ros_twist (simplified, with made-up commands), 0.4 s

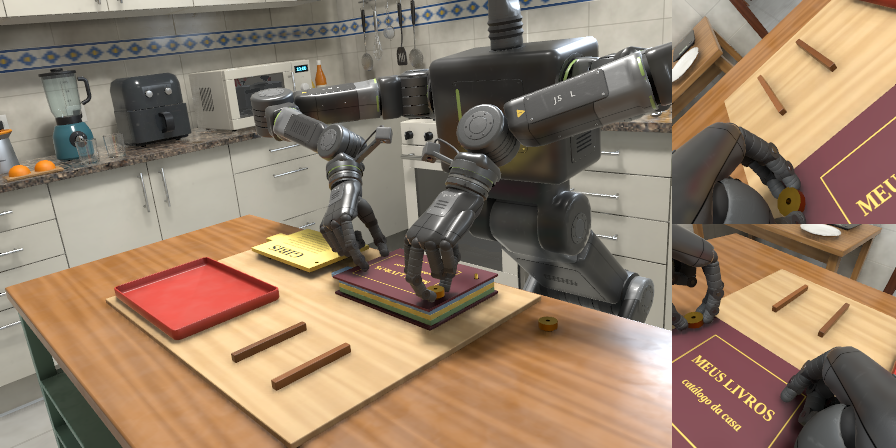R 430 -4 57, -13 45 -88, 96 27 0, 33, tips 15 14 125, 15 80 126, 6 44 74, -10 40 67, -22 39 60. L 478 169 60, -1 0 -100, -99 14 1, 17, tips 15 -30 124, 24 -61 126, 7 -63 125, -10 -43 56, -22 -42 51. Base. Camera 1057 674 395, -61 -74 -29, -75 66 -12

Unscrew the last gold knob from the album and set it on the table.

right_twist: {linear: {x: 0.000, y: -0.001, z: 0.000}, angular: {x: 0.00, y: 0.00, z: 0.00}}
right_gripper: {position: 0.034}
right_thumb: {thumb_x: 0.003, thumb_y: 0.000, thumb_z: 0.000}
right_index: {index_x: -0.002, index_y: -0.003, index_z: 0.000}
right_middle: {middle_x: 0.000, middle_y: 0.000, middle_z: 0.000}
right_ring: {ring_x: 0.000, ring_y: 0.000, ring_z: 0.000}
right_little: {little_x: 0.000, little_y: 0.000, little_z: 0.000}
left_twist: {linear: {x: -0.001, y: 0.001, z: 0.001}, angular: {x: 0.01, y: 0.00, z: 2.02}}
left_gripper: {position: 0.001}
left_thumb: {thumb_x: 0.000, thumb_y: 0.000, thumb_z: 0.000}
left_index: {index_x: 0.000, index_y: 0.000, index_z: 0.000}
left_middle: {middle_x: 0.000, middle_y: 0.000, middle_z: 0.000}
left_ring: {ring_x: 0.000, ring_y: 0.000, ring_z: 0.000}
left_little: {little_x: 0.000, little_y: 0.000, little_z: 0.000}
cmd_vel: {linear: {x: 0.000, y: 0.000}, angular: {z: 0.000}}
